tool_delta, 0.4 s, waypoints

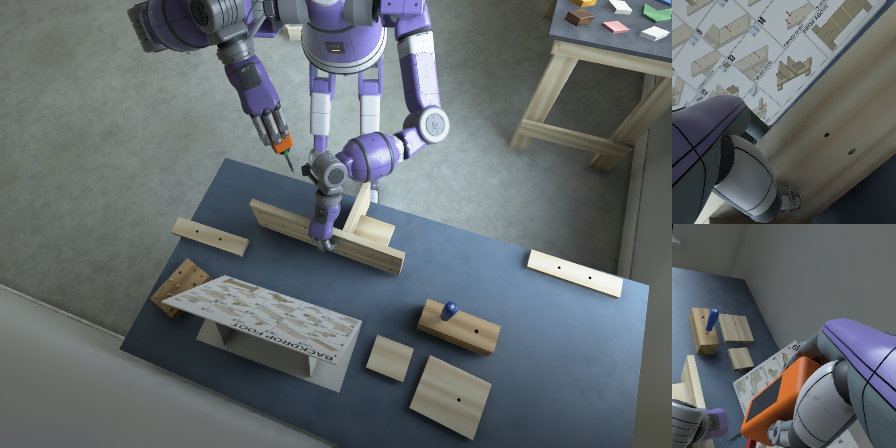R -168 674 521, 5 100 -2, 39 -3 -92, 35, tips 10 25 123, 20 74 125, 4 77 125, -13 76 122. L -108 1096 458, 18 98 -1, 44 -7 90, 12, tips 13 -32 125, 22 -59 125, 4 -59 125, -12 -57 122. Base. Camera 1194, -7 91 41, 100 8 0

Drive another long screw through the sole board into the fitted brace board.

R501499499500500500484t511549474i500470490m501482494r500499500 L502499507498498498488t506447466i497530485m500514493r501512494 B500500500
